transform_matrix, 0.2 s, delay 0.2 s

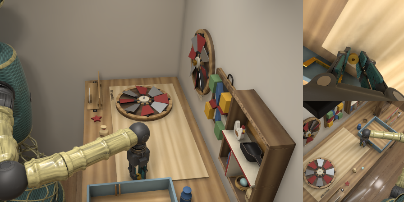R 597 -588 30, 0 0 -100, 98 18 0, 28. Camera 303 -1478 1065, 29 77 -57, 94 -33 4
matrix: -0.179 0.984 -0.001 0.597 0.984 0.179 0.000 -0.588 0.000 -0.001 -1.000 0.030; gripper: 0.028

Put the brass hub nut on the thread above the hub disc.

matrix: -0.179 0.984 -0.002 0.597 0.984 0.179 0.000 -0.587 0.001 -0.002 -1.000 0.038; gripper: 0.022
